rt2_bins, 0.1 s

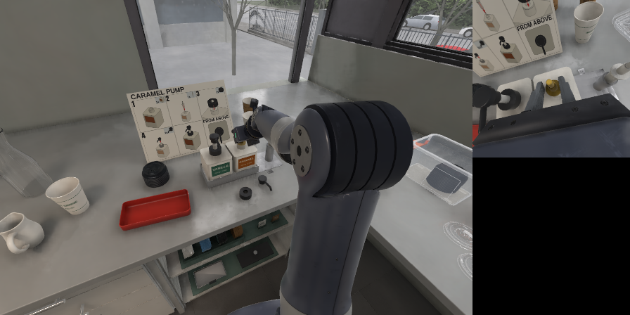R 639 11 158, 69 16 -71, 24 -97 1, 31. Base. Head -10 40. Camera 25 139 590, 75 -13 -64, -17 -98 0

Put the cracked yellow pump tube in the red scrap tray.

0 128 128 128 128 128 128 255 128 128 128 128 128
